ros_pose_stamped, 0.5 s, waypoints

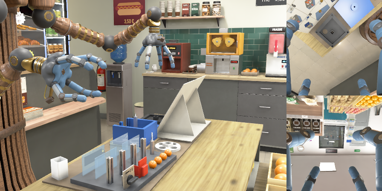R 577 -476 357, 96 -18 -23, 29 69 66, 120, tips 0 -72 179, 68 0 179, 0 68 179, -68 0 179. L 692 325 342, 0 0 -100, -24 -97 0, 195, tips 0 110 179, 110 0 179, 0 -110 179, -110 0 179. Base. Camera 890 -1460 493, -14 97 -18, 99 14 -1
right_pose: {position: {x: 0.5766, y: -0.4759, z: 0.3568}, orientation: {x: 0.352, y: 0.700, z: 0.172, w: 0.596}}
right_gripper: {position: 0.1200}
right_thumb: {thumb_x: 0.0000, thumb_y: -0.0717, thumb_z: 0.1793}
right_index: {index_x: 0.0680, index_y: 0.0000, index_z: 0.1792}
right_middle: {middle_x: 0.0000, middle_y: 0.0679, middle_z: 0.1792}
right_ring: {ring_x: -0.0680, ring_y: 0.0000, ring_z: 0.1792}
left_pose: {position: {x: 0.6917, y: 0.3249, z: 0.3416}, orientation: {x: 0.992, y: -0.123, z: 0.000, w: 0.002}}
left_gripper: {position: 0.1954}
left_thumb: {thumb_x: 0.0000, thumb_y: 0.1097, thumb_z: 0.1789}
left_index: {index_x: 0.1098, index_y: 0.0000, index_z: 0.1788}
left_middle: {middle_x: 0.0000, middle_y: -0.1098, middle_z: 0.1788}
left_ring: {ring_x: -0.1098, ring_y: 0.0000, ring_z: 0.1788}
base: {forward: 0.0000, left: 0.0000, turn_left: 0.000}

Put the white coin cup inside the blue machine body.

right_pose: {position: {x: 0.6079, y: -0.4619, z: 0.3506}, orientation: {x: 0.384, y: 0.714, z: 0.124, w: 0.572}}
right_gripper: {position: 0.1145}
right_thumb: {thumb_x: 0.0000, thumb_y: -0.0670, thumb_z: 0.1791}
right_index: {index_x: 0.0668, index_y: 0.0000, index_z: 0.1792}
right_middle: {middle_x: 0.0000, middle_y: 0.0668, middle_z: 0.1793}
right_ring: {ring_x: -0.0668, ring_y: 0.0000, ring_z: 0.1792}
left_pose: {position: {x: 0.6915, y: 0.3251, z: 0.3416}, orientation: {x: 0.992, y: -0.123, z: 0.000, w: 0.002}}
base: {forward: -0.0001, left: 0.0000, turn_left: 0.000}
